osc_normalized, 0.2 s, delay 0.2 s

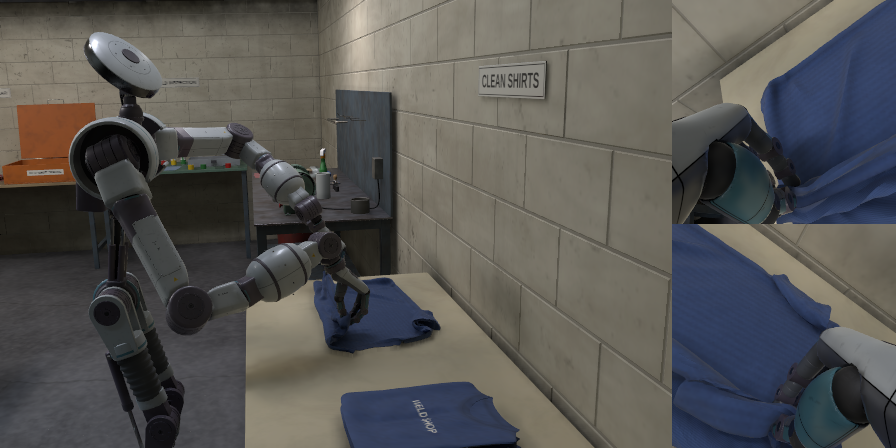R 658 -209 60, -20 -1 -98, 98 2 -20, 0, tips 20 48 152, 31 67 155, 6 67 154. L 664 286 68, -19 0 -98, -98 -3 19, 0, tips 23 -51 152, 34 -68 155, 5 -63 153. Base. Camera 394 -2078 774, 12 97 -22, 99 -13 -3

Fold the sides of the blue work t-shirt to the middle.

[0.019, -0.002, -0.047, 0.003, 0.006, -0.006, 1.00, 0.000, 0.000, 0.000, 0.000, 0.000, 0.000, 0.000, 0.000, 0.000, 0.023, 0.005, -0.048, 0.002, 0.001, -0.015, 1.00, 0.000, 0.000, 0.000, 0.000, 0.000, 0.000, 0.000, 0.000, 0.000, 0.000, 0.000, 0.000]
